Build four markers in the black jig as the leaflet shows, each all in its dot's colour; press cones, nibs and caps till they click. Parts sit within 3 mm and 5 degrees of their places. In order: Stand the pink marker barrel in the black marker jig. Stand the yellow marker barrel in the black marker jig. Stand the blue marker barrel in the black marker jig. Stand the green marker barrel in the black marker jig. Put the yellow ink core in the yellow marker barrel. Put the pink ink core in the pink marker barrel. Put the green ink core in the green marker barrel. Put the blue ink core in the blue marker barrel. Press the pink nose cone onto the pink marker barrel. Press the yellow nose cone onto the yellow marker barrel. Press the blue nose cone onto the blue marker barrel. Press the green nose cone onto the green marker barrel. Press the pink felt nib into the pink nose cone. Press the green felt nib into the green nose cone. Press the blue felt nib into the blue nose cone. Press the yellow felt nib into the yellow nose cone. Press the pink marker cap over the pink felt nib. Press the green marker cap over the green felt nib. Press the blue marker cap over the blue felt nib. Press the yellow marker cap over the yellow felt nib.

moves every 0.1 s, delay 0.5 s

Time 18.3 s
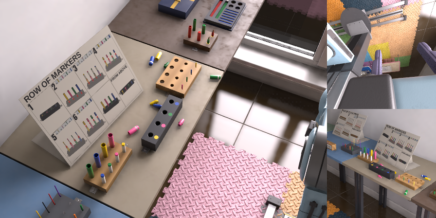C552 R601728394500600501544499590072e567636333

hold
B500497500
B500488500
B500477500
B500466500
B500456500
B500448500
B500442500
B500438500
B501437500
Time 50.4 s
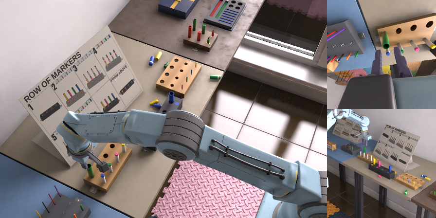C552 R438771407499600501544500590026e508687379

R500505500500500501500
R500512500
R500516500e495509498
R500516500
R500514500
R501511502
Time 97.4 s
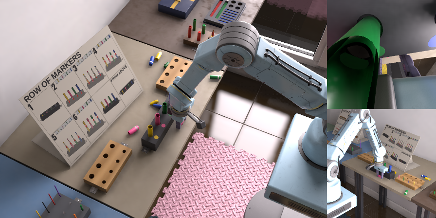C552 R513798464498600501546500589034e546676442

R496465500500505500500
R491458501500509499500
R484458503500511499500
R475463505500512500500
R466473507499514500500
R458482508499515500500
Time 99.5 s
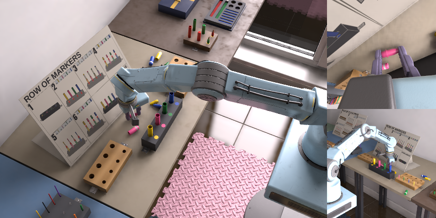C552 R466797473499600501585500553034e532708440

R501500500500500500508
R500500500
hold
hold
hold
R499492500
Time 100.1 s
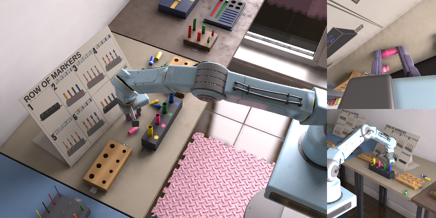C552 R466798473499600501585501553037e532709440

R498485499500498500500
R500483499500488500500
R502487500499475500480
R504489501499465501500
R506491501499459501500
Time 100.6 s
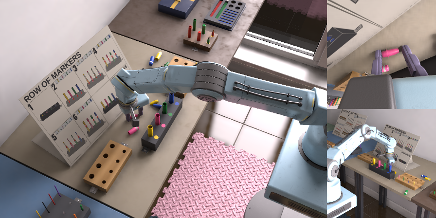C552 R466798473499600501585501553042e532709440

R507493500499455501500e506486509
R506494501500454502500
R506494500500455503500
R507493501500456503500
R507494501500457503500
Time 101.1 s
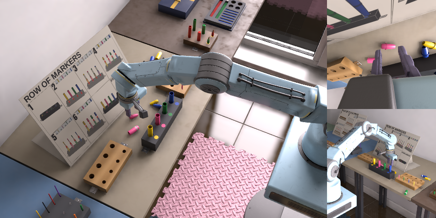C552 R467790473498600499556502583029e534702442

R507495501501461503500
R506499501501469503500
R505503501501478502500
R502506500500488501500
R501507500500497501500
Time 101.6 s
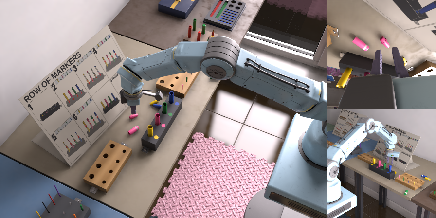C552 R471787473496600497475502597022e538694449

R500505500
R500502500
hold
hold
hold
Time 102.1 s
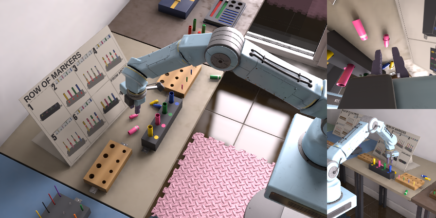C552 R473788473493600496436499577022e541691455

R500501500500503500500
R499502500499505500500
R499503500499507499500
R499505501499508499500
R499511500500505500500
R500516501
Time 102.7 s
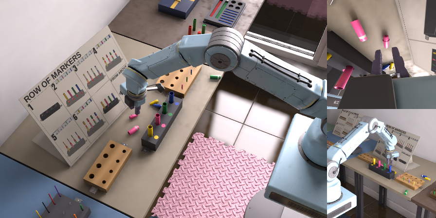C552 R473789473493600496437498578022e541691455

R500517501
R499515501
R499509502
R499504502
hold
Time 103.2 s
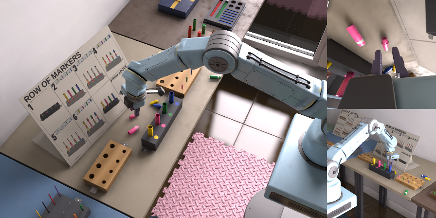C552 R473792474493600496446500584022e540694454

R499500500
R500499500500500500478
R500500500
hold
hold
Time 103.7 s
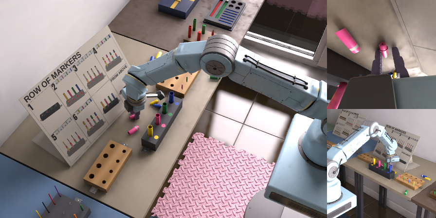C552 R472798475493600496446500584022e538698455

hold
hold
hold
hold
R500491500497502499500
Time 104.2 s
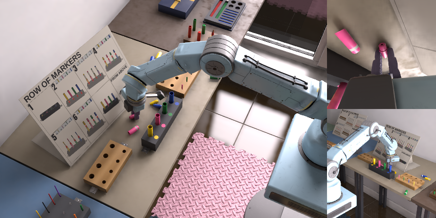C552 R472798475493600496446500584012e538699455

R500483499494506498500
R501477498488513495500
R502475496482519491500
R503473495477524489500
R503474494475525488500
R503476494473526487500
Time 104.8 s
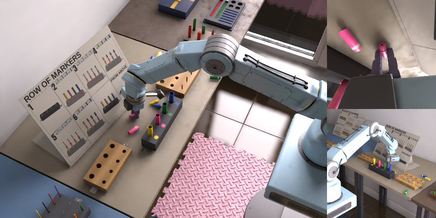C552 R472795474494600493448502585012e538698456

R503476493472527487500
R504477493473527486500
R504477494473526486500
R504479494473526487500
R505479494472527487500
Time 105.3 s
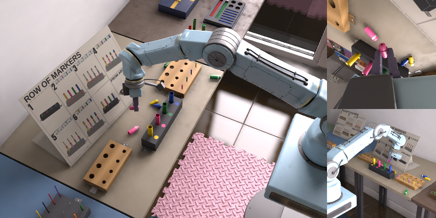C552 R474782472502591458487541590012e541700464

R505478494472527487500
R505480495473526487500e513485511
R506481495473526487500
R507482495473526488500
R509483496473526488500
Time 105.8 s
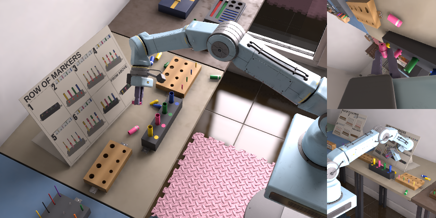C552 R476770468490560421541575552012e546703476

R509485495473526489500
R511488494473527490500
R513492495474527490500
R514498495474528491500
R515504496475528492500e504494500
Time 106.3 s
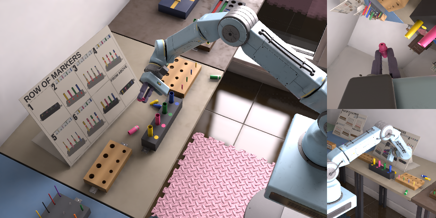C552 R479759465456521413568571483012e554694482

R516511497476528493500
R514515497479526493500
R509517499483522495500
R505517500488517497500
R502515500493509498500
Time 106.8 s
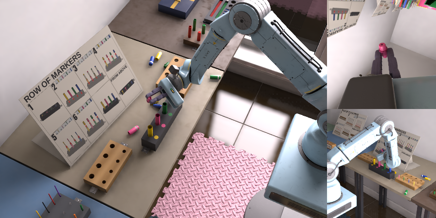C552 R486755462419495442553534423012e561684484

R501511500
R500506500500501500500
hold
R500500500500500500500
hold
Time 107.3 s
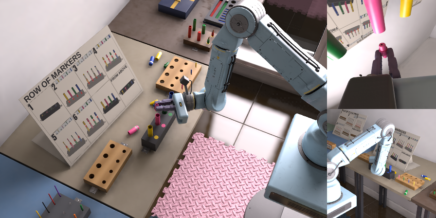C552 R491763461402491481519501402012e559688485

hold
hold
R500502499500500498500
R501505499500500497500
R501507499
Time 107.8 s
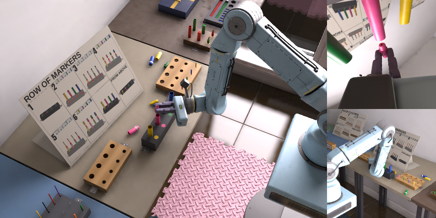C552 R491765461402491482518500402012e558691485

R501508500
R500508500
R500508500
R500508500
R500507500
R500506501
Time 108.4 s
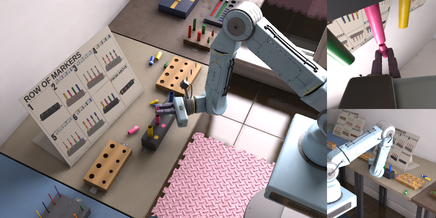C552 R492767461402494482518500402012e557691485

R500505500
R500507500
R501509500
R501509500501500498500
hold
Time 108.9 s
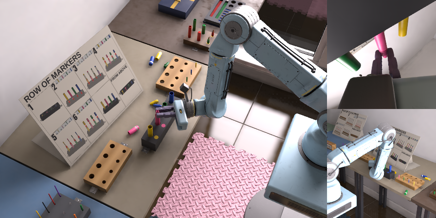C552 R492771461402493482518500402012e556696486

R500505500
R501502500
R501501500
hold
hold
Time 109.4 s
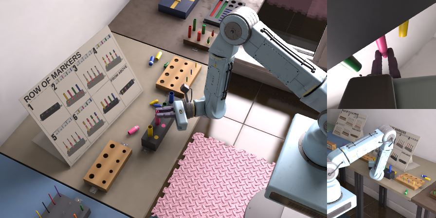C552 R492772461402492483518500402012e556697487

R500501500500500499510
R500501500500500499507
hold
hold
hold
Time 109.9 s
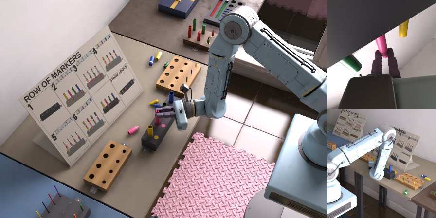C552 R492772461402494482518500402012e556696486

hold
R508497502
R515492505500498501500
R516486505501492502500
R511482503502484503524
R505478504503475503500
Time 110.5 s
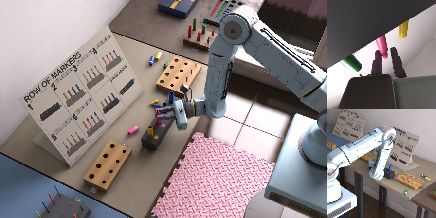C552 R492772461402494482518500402019e556696486

R501477508506468502500
R496481512510465500500
R492487514513464498500
R489495514517466496500
R489501514520468495500
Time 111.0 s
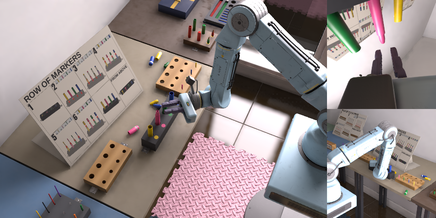C552 R498765463406492466534503406021e561691490

R490507514523470494500
R490512515525472494500
R491516516528475494500
R491519515531478494500
R492521515532481495500
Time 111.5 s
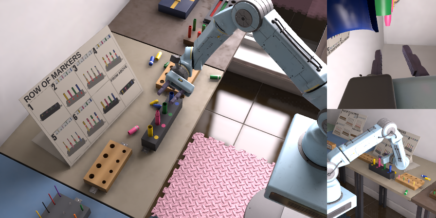C552 R495758470445510417583518447043e564686489

R492524515533483497500
R493526516535485499500
R493527515535486500500
R493530514535488502500
R494531512533490504500e485492460
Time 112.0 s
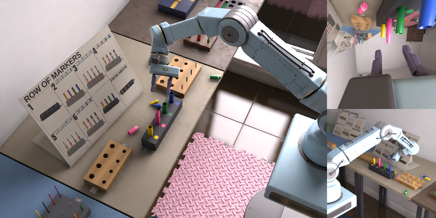C552 R490766479490558419598519502043e554694482

R496527508527493504500
R498522505519495503500
R500518503510497502500
R501513500504499501500
R501507499
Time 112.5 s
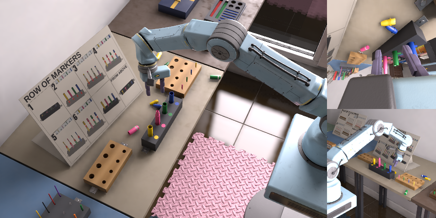C552 R485781488505595470593506536043e544694466

hold
hold
hold
hold
R500508500
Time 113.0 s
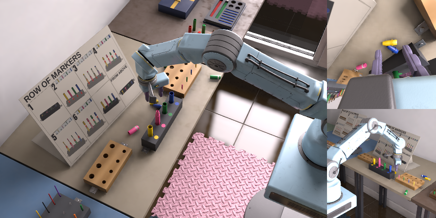C552 R484790490502600494590501543043e540694455

R500516500501499500500
R501518500
R501514500
R502509501
R502505501
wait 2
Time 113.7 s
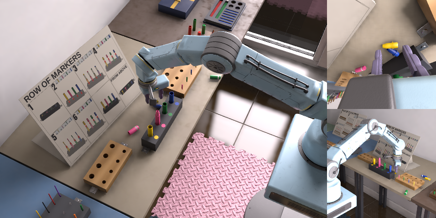C552 R484794490502600495590500543043e539696455

R500500500500500500460
R500500500500500500460
R500500500500500500460
hold
hold
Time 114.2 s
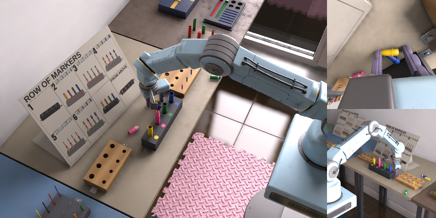C552 R485798490502600495590501544043e538698456

hold
hold
hold
R499493500
R497488499500499500500
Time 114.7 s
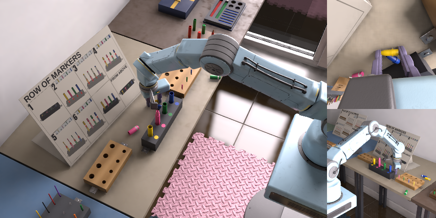C552 R485798490502600495590500544034e538698456

R492489496500495500500
R486494493499488500500
R482498492500478500500
R482501492500471500500
R484504492500472500500
R488508495500478500500
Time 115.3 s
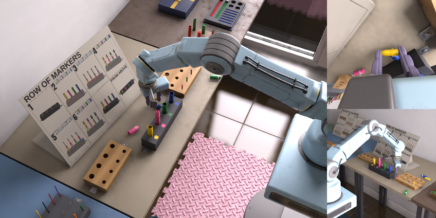C552 R484795489502600495589500545034e539697456

R494509497500489500500
R498509499
R500505500500500501500
hold
R500500500
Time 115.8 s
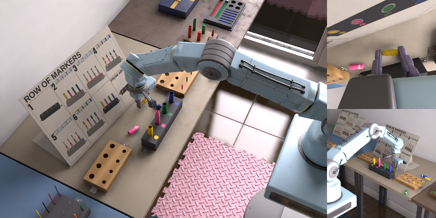C552 R475795485505600496562500578034e537703456

hold
hold
hold
R500500500500500500510
R500500500500500500508
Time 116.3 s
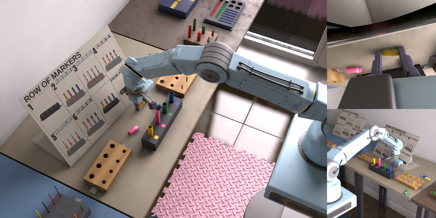C552 R475798485504600496557501582034e536706456

hold
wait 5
R499492499
R499485499500502500500
R499484500502512499500
R500489501504523497480
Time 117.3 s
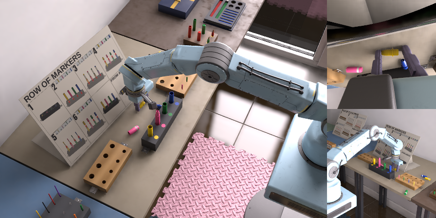C552 R475798485504600496557501582042e536706456

R500492501506533497500
R500493503508540498500
R500494504509543498500
R500495504509543499500
R501495505509544501500
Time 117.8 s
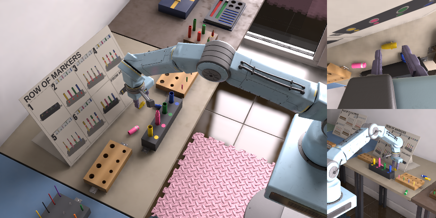C552 R474793485505600498567498574042e536703455

R500495505510543502500
R500495505510540502500
R500496505509536503500
R500499505508529504500
R500504503506521503500
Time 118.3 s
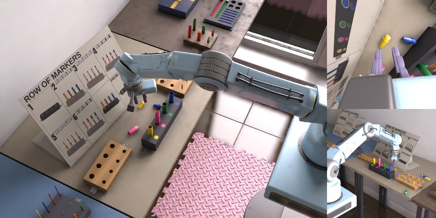C552 R474789486509599507599490506022e534704446

R500507501503511501500
R500508501
R500505500
hold
hold
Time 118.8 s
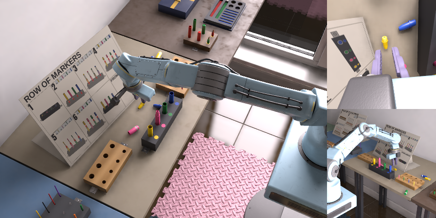C552 R474787489511598516582500443022e532707439

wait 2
R500502500500498500500
R499505500501497499500
R499511500
R500515499500499500500
R501515499
